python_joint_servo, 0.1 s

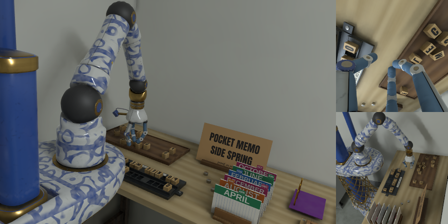R joints -16 38 -2 111 0 30 16, 482 102 78, 1 -2 -100, 100 -2 1, 26, tips 0 -43 147, 8 5 147, -9 4 147. Torso joints 590. Base. Camera -536 -602 611, 84 46 -30, 51 -86 10
arm.servo_j([-0.271, 0.670, -0.028, 1.945, -0.007, 0.517, 0.276])
arm.gripper.move(0.026)
arm.move_thumb(0.000, -0.043, 0.147)
arm.move_index(0.008, 0.005, 0.147)
arm.move_middle(-0.009, 0.004, 0.147)
torso.move(0.590)
base.move(0.000, 0.000, 0.000)

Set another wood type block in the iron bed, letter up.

arm.servo_j([-0.290, 0.769, -0.024, 1.726, 0.002, 0.622, 0.298])
arm.gripper.move(0.025)
arm.move_index(0.009, 0.005, 0.147)
